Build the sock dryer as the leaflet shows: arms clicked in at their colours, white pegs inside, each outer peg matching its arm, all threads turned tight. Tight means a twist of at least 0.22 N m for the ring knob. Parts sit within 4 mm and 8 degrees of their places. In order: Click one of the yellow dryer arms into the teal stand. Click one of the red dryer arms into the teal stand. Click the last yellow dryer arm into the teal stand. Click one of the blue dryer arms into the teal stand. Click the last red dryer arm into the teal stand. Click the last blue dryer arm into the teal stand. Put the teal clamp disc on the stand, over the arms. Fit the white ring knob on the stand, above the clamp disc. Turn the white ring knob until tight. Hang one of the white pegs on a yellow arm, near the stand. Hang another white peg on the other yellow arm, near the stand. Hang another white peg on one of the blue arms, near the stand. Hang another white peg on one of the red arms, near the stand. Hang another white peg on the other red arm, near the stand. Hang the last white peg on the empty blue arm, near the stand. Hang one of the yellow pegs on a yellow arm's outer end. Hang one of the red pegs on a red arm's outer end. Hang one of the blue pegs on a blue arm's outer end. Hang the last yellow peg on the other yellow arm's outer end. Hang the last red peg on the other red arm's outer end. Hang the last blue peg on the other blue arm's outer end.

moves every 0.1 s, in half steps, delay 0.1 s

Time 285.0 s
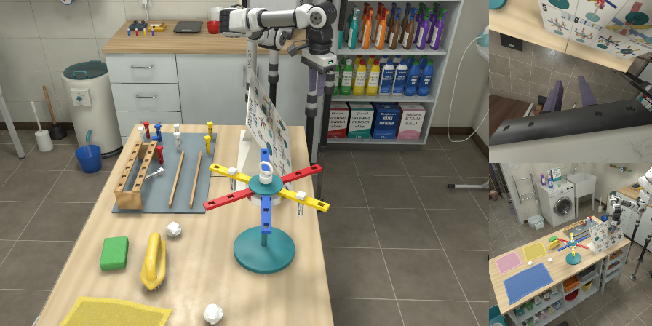C535 R557645556501600500453501588030e492608616

hold
R500488500
R492476501500500500504
R464474502497498506500
R430480504495498511500
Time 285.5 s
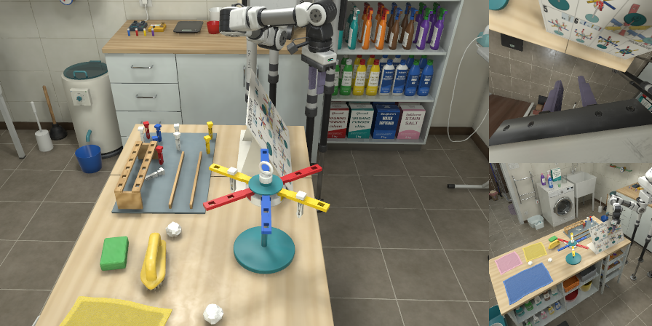C535 R556642556501600499453501588030e492607617

R404488502494498515500
R390496504492496517500
R386500504490496517500
R384502504490496517500
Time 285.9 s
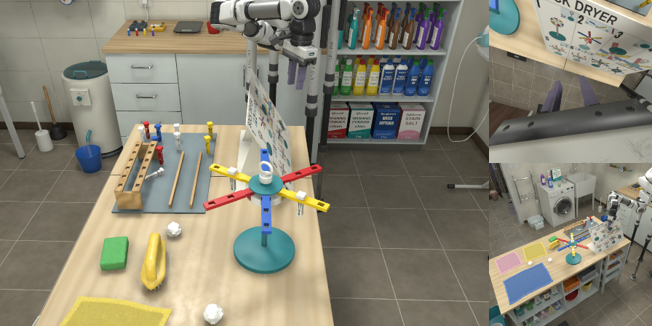C535 R537640556491599494451501587034e483603624

R386510504490496519500
R388518504492496519500e447508548
R390528502492496517500
R394538501490496517500
